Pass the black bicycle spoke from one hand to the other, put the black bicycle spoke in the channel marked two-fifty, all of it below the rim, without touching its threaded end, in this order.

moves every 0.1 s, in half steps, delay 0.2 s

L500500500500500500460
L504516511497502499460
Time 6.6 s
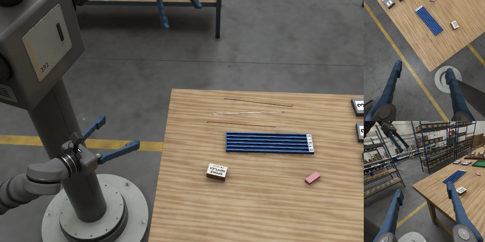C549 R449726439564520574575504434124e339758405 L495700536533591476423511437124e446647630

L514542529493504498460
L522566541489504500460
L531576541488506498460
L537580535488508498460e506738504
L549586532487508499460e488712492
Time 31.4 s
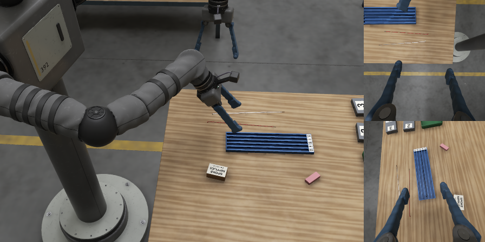C549 R536748468556583496493500400093e444686409 L522736531497597476403503524124e474659612

hold
hold
hold
hold
hold
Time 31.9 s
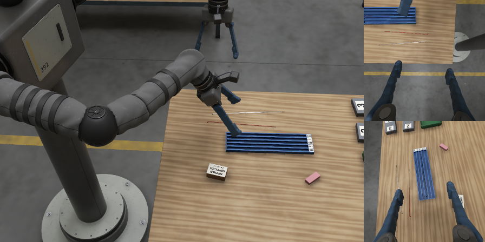C549 R536748468556583495492500400124e444685409 L522736531497597476403503524124e474659612

hold
hold
hold
hold
hold
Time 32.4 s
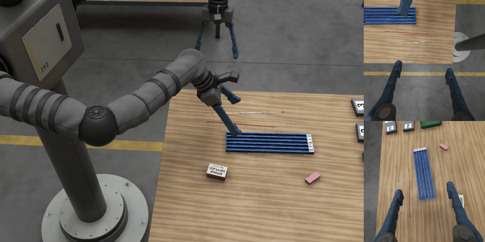C549 R536748468556583495492500400124e444685409 L522736531497597476403503524124e474659612

hold
hold
hold
hold
hold
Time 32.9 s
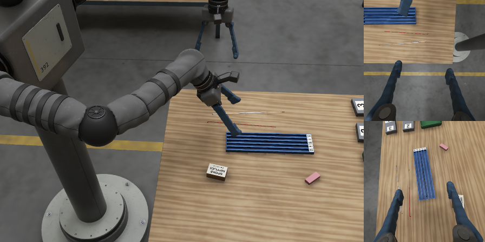C549 R536748468556583495492500400124e444685409 L522736531497597476403503524124e474659612

done
